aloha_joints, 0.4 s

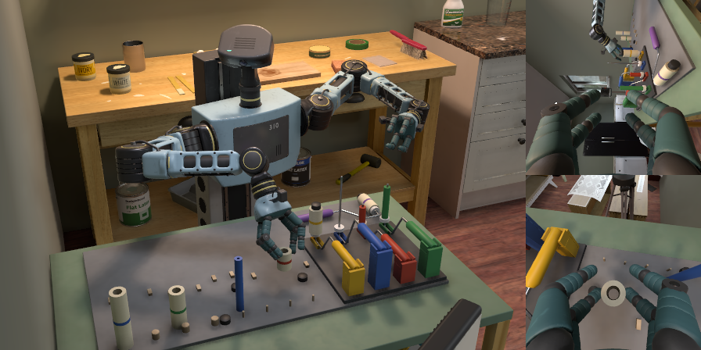R joints 115 55 -102 108 -109 70 -30, 591 -228 114, 67 -3 -74, -4 -100 0, 42, tips 18 -29 131, 19 29 131, -19 22 131, -19 -23 131. L joints 72 123 -79 124 10 59 81, 363 309 177, 49 -87 -1, -2 0 -100, 34, tips 18 26 131, 19 -25 130, -19 -25 131, -19 25 131. Torso joints 510. Base. Camera 1610 -910 950, -76 46 -46, 53 85 -1
[1.260, 2.150, -1.376, 2.169, 0.183, 1.032, 1.413, 0.31, 0.018, 0.026, 0.131, 0.019, -0.025, 0.130, -0.019, -0.025, 0.131, -0.019, 0.025, 0.131, 2.014, 0.960, -1.785, 1.890, -1.908, 1.224, -0.522, 0.37, 0.018, -0.029, 0.131, 0.019, 0.029, 0.131, -0.019, 0.022, 0.131, -0.019, -0.023, 0.131, 0.510, 0.000, 0.000, 0.000]

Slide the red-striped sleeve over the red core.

[1.260, 2.150, -1.378, 2.169, 0.182, 1.032, 1.412, 0.32, 0.018, 0.026, 0.131, 0.019, -0.025, 0.130, -0.019, -0.025, 0.131, -0.019, 0.025, 0.131, 2.152, 0.741, -1.697, 1.773, -1.739, 1.384, -0.493, 0.37, 0.018, -0.029, 0.131, 0.019, 0.029, 0.131, -0.019, 0.005, 0.125, -0.019, -0.005, 0.125, 0.511, 0.000, 0.000, 0.000]
